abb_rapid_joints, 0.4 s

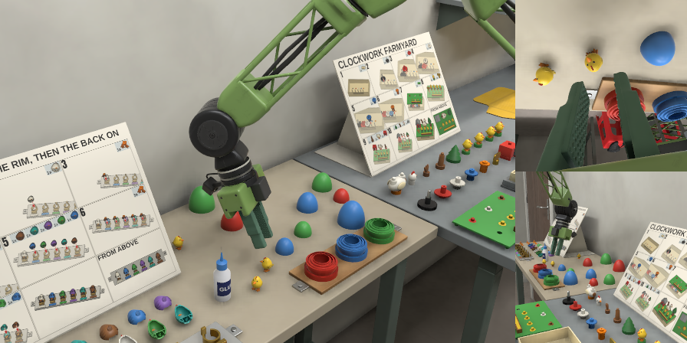R joints -9 45 93 7 64 12, 824 153 57, -37 5 -93, -12 -99 0, 26. Torso joints 555. Base. Camera 636 1064 699, 19 -86 -47, -97 -22 1
MoveAbsJ [-9.4,45.1,92.6,6.8,63.8,12.3], vmax, fine, tool0;
g_MoveTo 25.6;
Set_torso [555.0];
Set_base [0.0,0.0,0.0];

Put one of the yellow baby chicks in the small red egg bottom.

MoveAbsJ [-11.3,40.6,101.3,1.6,45.3,6.7], vmax, fine, tool0;
Set_base [0.1,0.1,0.0];
